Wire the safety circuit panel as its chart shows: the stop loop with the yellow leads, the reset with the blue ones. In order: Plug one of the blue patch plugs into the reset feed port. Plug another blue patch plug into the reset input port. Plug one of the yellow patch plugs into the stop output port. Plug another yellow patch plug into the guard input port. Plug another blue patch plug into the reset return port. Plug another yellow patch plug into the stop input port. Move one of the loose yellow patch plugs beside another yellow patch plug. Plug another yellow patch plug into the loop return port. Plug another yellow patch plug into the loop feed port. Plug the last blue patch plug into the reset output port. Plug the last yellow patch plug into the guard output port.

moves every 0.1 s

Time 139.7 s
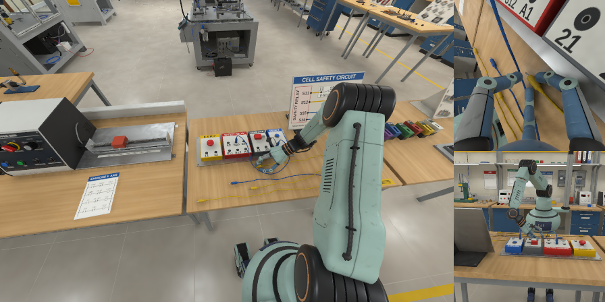C554 R541673353427567485566574514026t500478646i517510646m481510646e572556322

Ri504503501
R500501501i501501500m501500500
R500503501t500504499i496497498m505497498
R500506501t500507497i492495496m509495496
R500507501t500509496i490494495m512494494
R499506500t500504499i495498499m506498498
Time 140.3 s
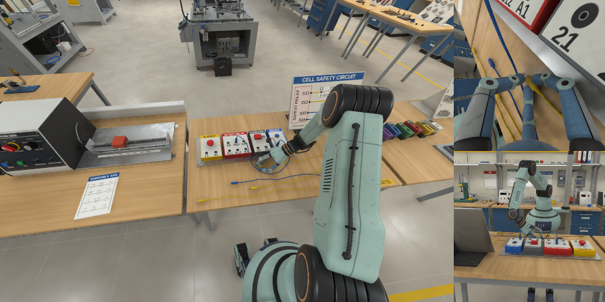C554 R542675353427567485566574514012t500485644i511504643m487505643e572557323

R499505500t500504499i494499498m508499497
Rt500499501i498502500m504502500
Rt500503498i493500497m508500497
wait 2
R498501500t500501500m509501497
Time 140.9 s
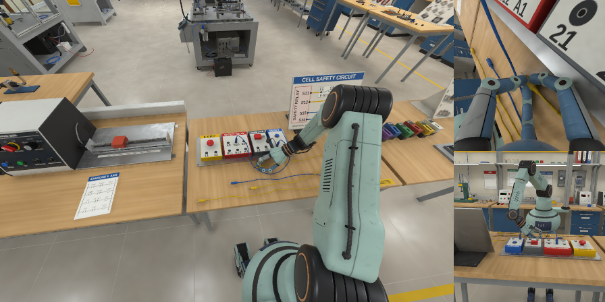C554 R542675353427567485566574514008t500488642i511502643m487502643e572557323

R498495500
R499489500
R500487500i495501498m506500498
R500487499t500496502i499503500m502502500
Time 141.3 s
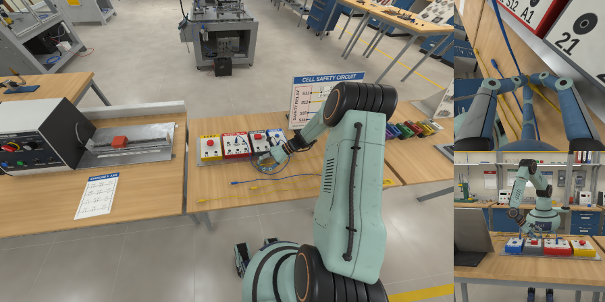C554 R541672353427567485566574514008t500488643i511503643m487504643e572555321

R500487500t500495502i500503501m501503501
R500487501t500496501i499502500m502502500
R500492500t500499500i497500499m503500499
Rt500503499i494498497m505498497
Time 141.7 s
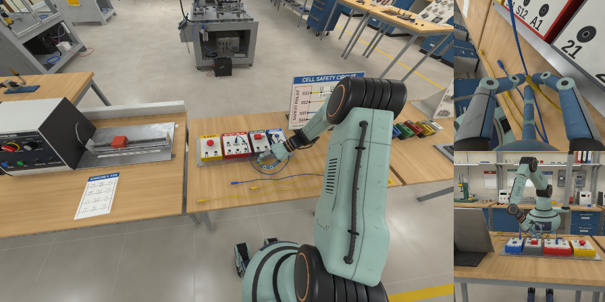C554 R541667353427567485566574514014t500484644i513506644m487506645e571551320

Rt500504499i493498497m507497497
Rt500504498i492497496m508497496
Rt500503498i492497496
R500505500t500502499m508498496
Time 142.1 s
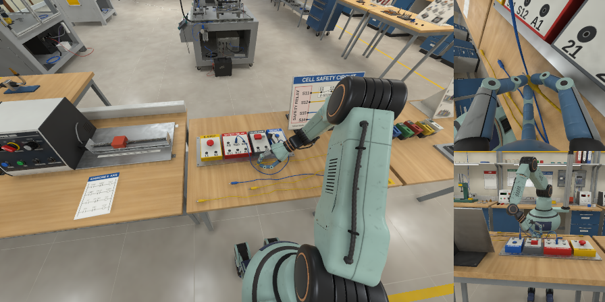C554 R541667353427567485565574514009t500489642i512504643m488504644e571551319

R500513500
R500517500
R500516500t500499501i493499497m507499497
R500510500t500498501i495500498m505500498
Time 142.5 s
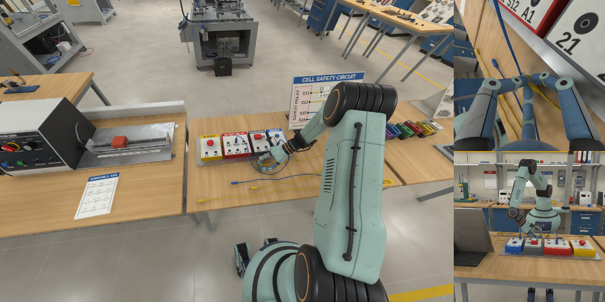C554 R541673353427567485565574514008t500489642i512504643m488504644e572556322

R500505500t500495502i498502500m502502500
R500500500t500495502i499503500m501502500
R500497500t500494502i503504501m498504501
R500496500t500491502i508506502m493506502
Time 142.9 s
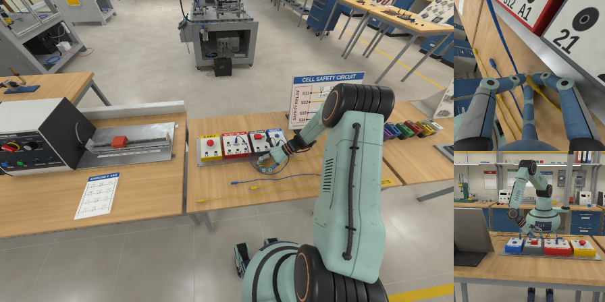C554 R541674353427567485565574514014t500484645i513506644m487506645e572556322

R500496500t500494502i506505502m494505502
R501492501t500491502i510506502m490506502
R503486503t500497501i504503501m496503501
R504482504t500490500i509505500m491505500
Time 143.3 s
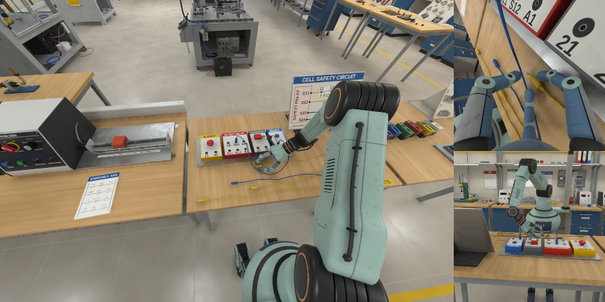C554 R542670353427567485566574514035t500475647i522512647m478513647e572553321

R505480504t500498500i502501500m498501500
R504481504t500491500i508505500m492504500
R503484504
R502491502m495503500
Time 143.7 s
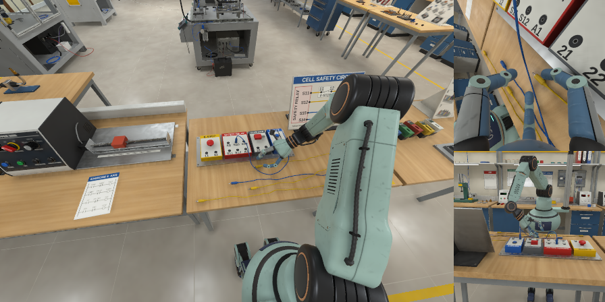C554 R544662355427567485566574514050t500467647i528516647m472516647e571549318

hold
hold
hold
Rt500509500i493496500m508496500
R499503500500498500500t500513500i490494500m511494500
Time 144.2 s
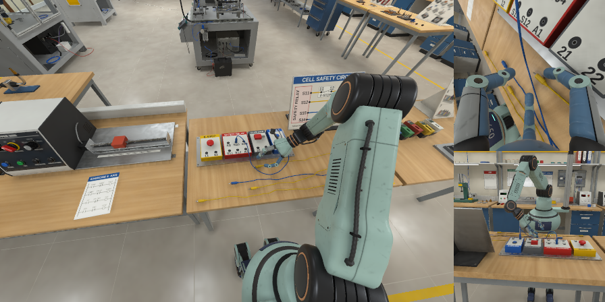C554 R544661355427567485565574514052t500466647i530517647m471517647e571548318

R498505500500497500500t500512500i490494500m511494500
R498505500500496500500i496497500m505497500
R498505499500497500500i496497500m503498500
R498506499t500504498i496497498m505497498
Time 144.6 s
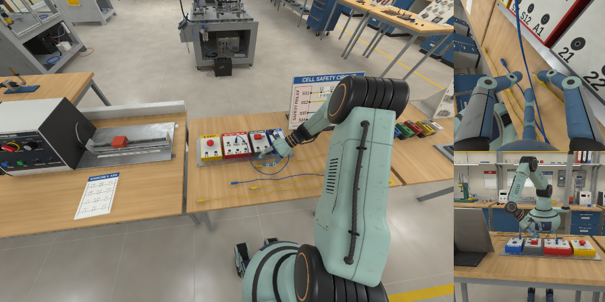C554 R543663355428567481565574517030t500478647i521512647m480512647e571551319

R499506499t500501500i497499500m501499500
R499505500i499500500
R498505500
R498505499
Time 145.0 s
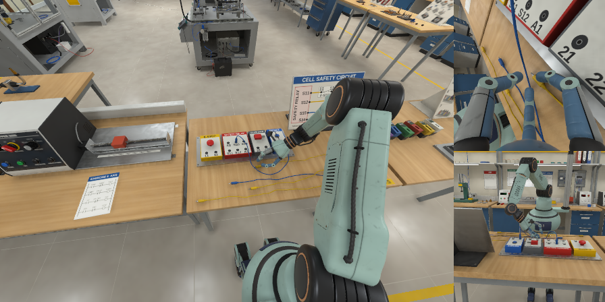C554 R542666355428567481565574517027t500479647i519511646m482511647e571552320

R498505499
R498505499
R498506499
R499506499
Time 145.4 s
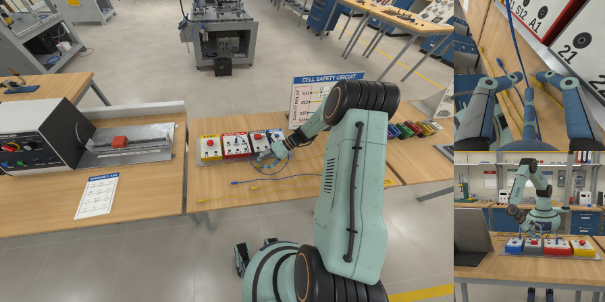C554 R542668354428567481565574517027t500479647i519511646m481511647e571553321

R499505499
R499504499
R499505498
R499506498
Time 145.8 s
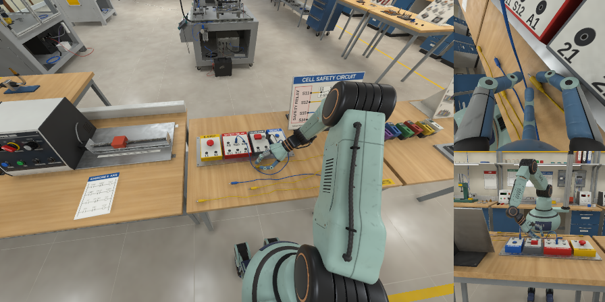C554 R541670354428567481565574517027t500479647i519511646m481511647e571555322

R499505498
R499505498
R499505498
R499505498
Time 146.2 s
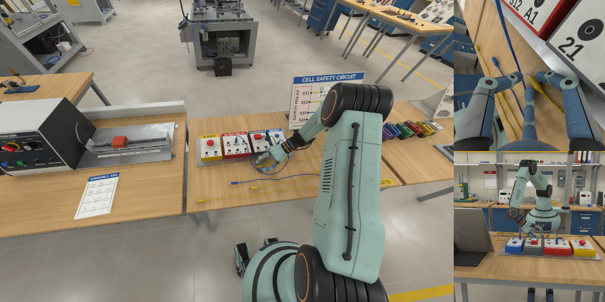C554 R541672353428567481565574517026t500479647i518510646m481511647e571556322

R499506499
R499506499i501502501
R500499501
Ri503504502
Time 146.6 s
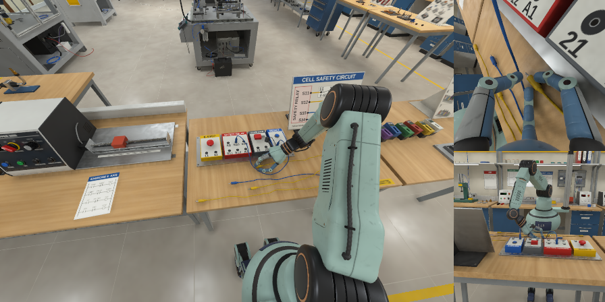C554 R541673352428567481565574517024t500479647i517509646m482510646e571556323

Ri503504502
Ri504503501
Ri504503501
hold
R500501501t500501500i503503501m501500500
R500504501
R500506501i501501501
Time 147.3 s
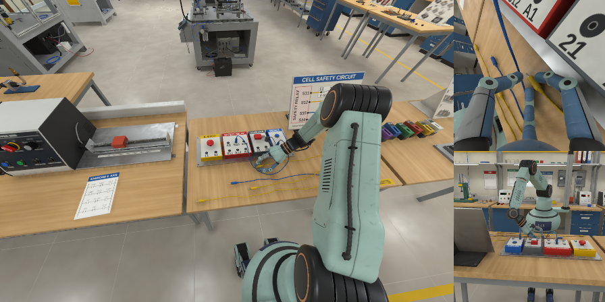C554 R541673353428567481565574517024t500480647i516509646m482510647e571557323

R500507501t500505498i496498499m506497498
R499508501t500509496i491497496m510496495
Rt500512495i488495494m515495494
R499505500t500506498i494499497m508499497
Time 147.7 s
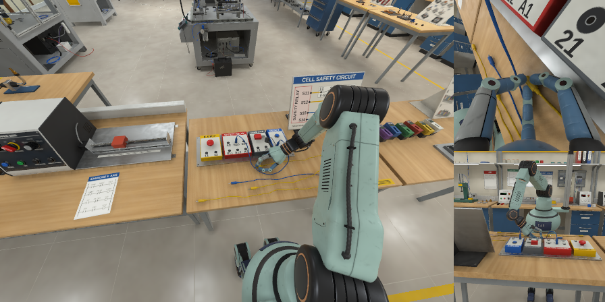C554 R541675353428567482565574517009t500488643i510503643m486504644e571558323

Rt500504498i492499496m511498496
Rt500504498i490499495m512498495
hold
R499501500
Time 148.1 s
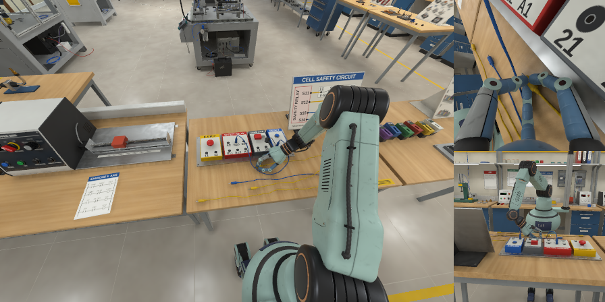C554 R541675353428567482565574517007t500489643i510502643m487502643e571558323

R499495500i491500496
R499489500
R499487500t500501500i492500497m510499496
R500487500t500498501i494501498m507500497
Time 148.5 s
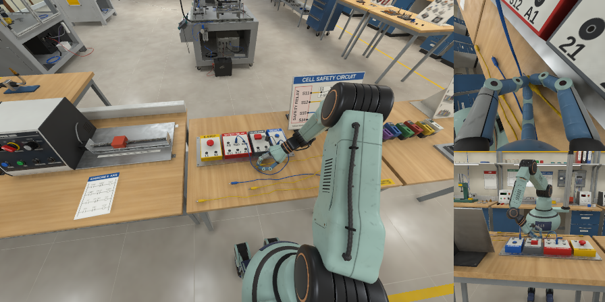C554 R541672353428567481565574517006t500491642i511503643m487504644e571555322

R500487500
R500487500i493500497
R500492500t500498501i497501499m505501498
Rt500497501i498502500m503502499
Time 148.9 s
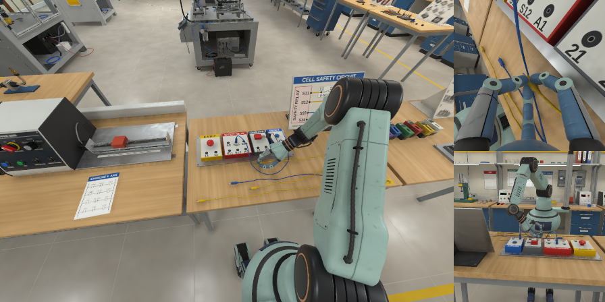C554 R541667353428567481565574517008t500489643i511504644m487504644e570552320

hold
Rt500500501i496500498m505500498
Rt500502499i494498497m506498497
R500499500t500504498i493497496m508497496
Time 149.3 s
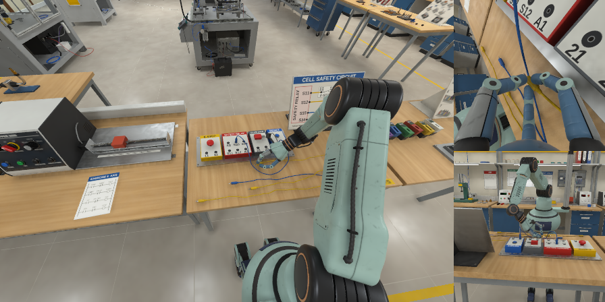C554 R541667353428567481565574517010t500488644i512505644m487506644e570552320

R499493500501501497500t500504498i492497496m509496496
R499488500501502495500t500504498i490497495m511496495
R499492500i490497495m511496495
R500498500500500499500t500499501i494500498m506499498
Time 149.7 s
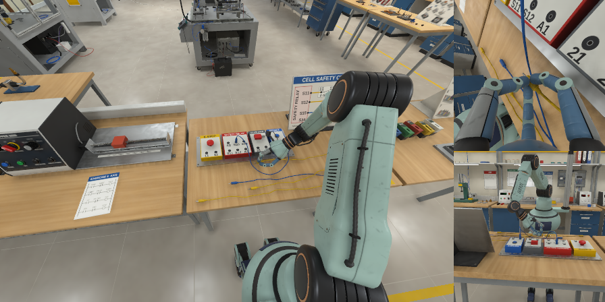C554 R541663353431570483568571516006t500492642i511503644m488504644e569547318

Rt500498501
R500500500m506500497
Ri495500498
R499488500501502495500t500497501i498502499m503501499
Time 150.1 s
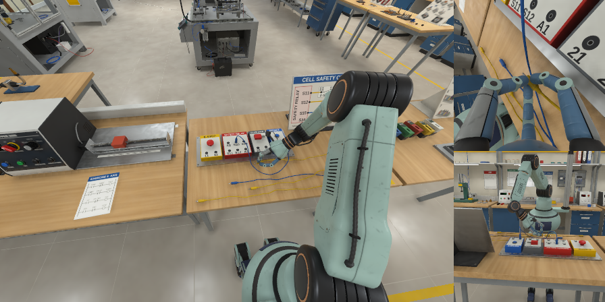C554 R540664353431570483568571517008t500490643i512504644m488504644e568547318

R497473500503505489500
R494462500504506485500t500498501i496501499m504500499
R493460500503506483500t500501500i494499498m505499498
R494471501502504487500t500503499i492497497m507498497
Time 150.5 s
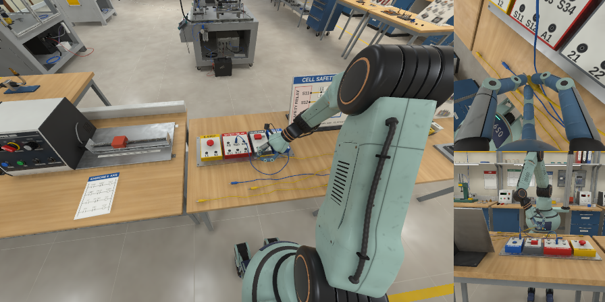C554 R539650353446584491582555513010t500488644i512505644m488505645e560530305

R497489501501502494500t500504498i491497495m509497495
Rt500504498i490496495m510496495
Rt500503498i490497494m511496494
Rt500499501i494500498m506499498
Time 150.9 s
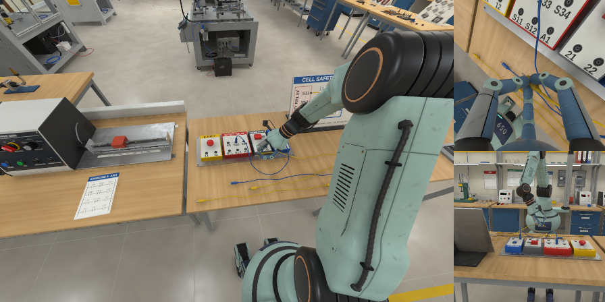C554 R538647353450586493586550512006t500491642i511503643m488504644e558527302

R499499500500500499500m506500497
R495496501500501496500
R490491502501502493500t500499500
R484487504502503490500t500498501i496501499m504500499
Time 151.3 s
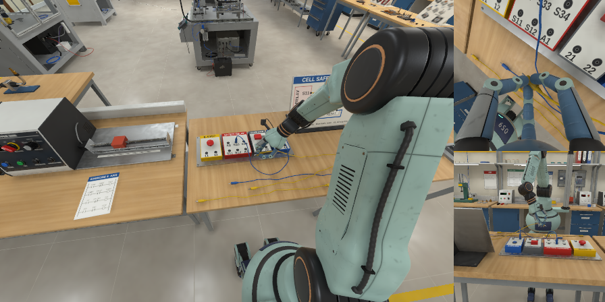C554 R536646354455589494588545511007t500490643i511504644m488505644e556525299

R481484504501503488500t500497501i498502499m502501499
R480484505501503487500
R478485506501503486500i497500499m504500499
R470488508501504484500t500501499i495499498m505499498
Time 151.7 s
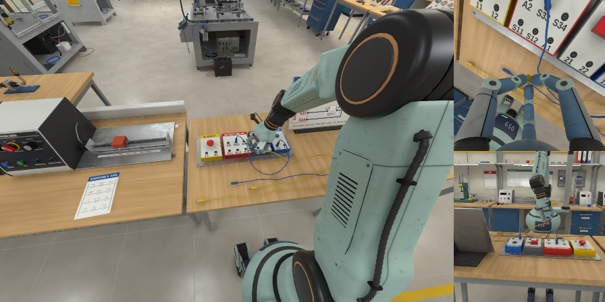C554 R528639356473596498596527508008t500487644i510506644m489506644e548520293

R462492509501504482500t500501500i497499500m503499500
R459494510501503482500t500503500i497498499m503499499
R469496508501503486500t500499503i502501504m498501504
R486498504t500500503m498501504
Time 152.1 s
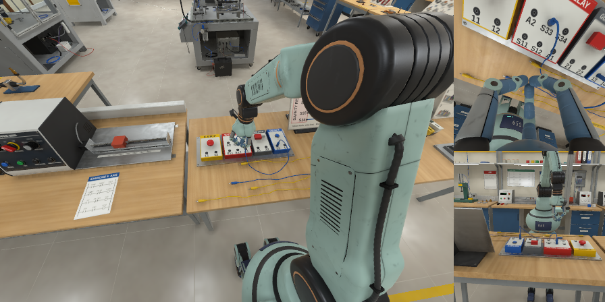C554 R514636360498600500600502504003t500489645i508504644m492505644e537522293

Rt500501502i501501503m499501503
Rt500504501i497498501m503498501
Rt500505500i496498500m505497500
Rt500505500i495497500m505497500
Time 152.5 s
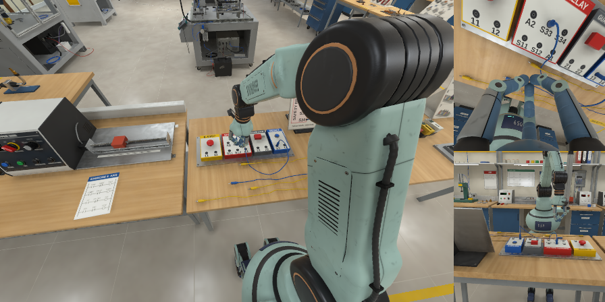C554 R513636360499600500600501503002t500491647i508504647m492504647e536522294

R500500500t500502499i497499499m503499499
Rt500505498i494496497m506497497
R500499500t500506497i493496496m506496496
R501492500500500501500
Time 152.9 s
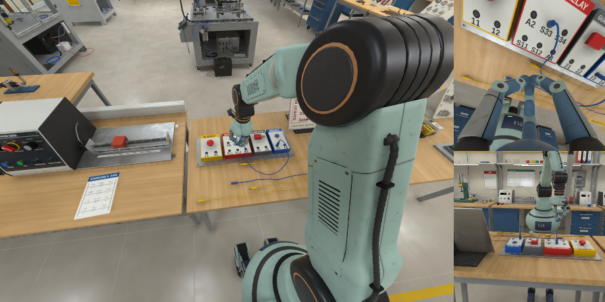C554 R513636360499600500600501503000t500493647i506504647m493504647e536522293

R502485499500501503500t500505498
R505490498500502507500m506497497
R508501498500502511500
R510506498500502514500t500502498i497498497m503498497
